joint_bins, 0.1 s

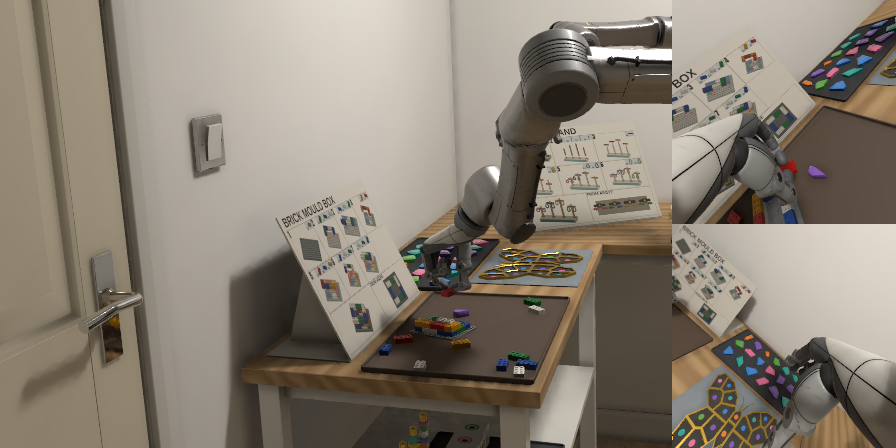R joints 34 103 -27 112 -93 58 -149, 526 -421 297, 0 0 -100, 100 0 0, 104, tips 9 -10 133, 25 112 135, 7 113 135, -11 113 131. L joints 94 38 -122 100 25 -30 108, 670 9 66, 1 -6 -100, -89 46 -3, 2, tips 17 -37 122, 19 -63 124, 7 -48 72, -11 -45 63. Torso joints 723. Camera 469 1637 528, 24 -95 -19, -97 -23 -6

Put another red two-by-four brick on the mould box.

128 128 128 128 128 128 128 255 128 128 128 128 128 128 128 128 128 128 128 128 124 129 128 122 129 132 126 0 128 128 128 128 128 128 128 128 128 128 128 128 128
